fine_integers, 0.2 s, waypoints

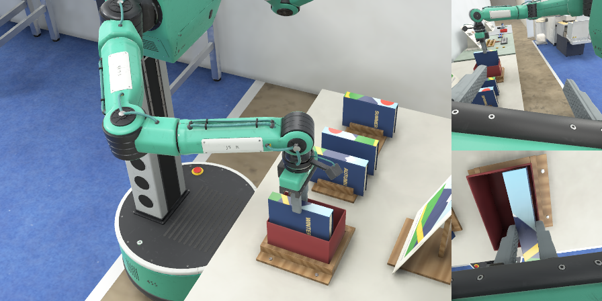R 666 -440 185, 2 0 -100, 3 -100 0, 26. L 441 204 339, -10 -99 -7, -96 11 -26, 110. Base. Camera 1125 -1441 1338, -40 63 -67, 87 48 -8
66592,-44012,18520,-31382,-468,-371,2554,44079,20447,33927,10298,-14983,12957,11000,0,0,0

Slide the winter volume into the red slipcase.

66890,-44673,12859,-31364,-476,-73,30,44032,20457,33950,10286,-14990,12968,11000,2,-46,-1
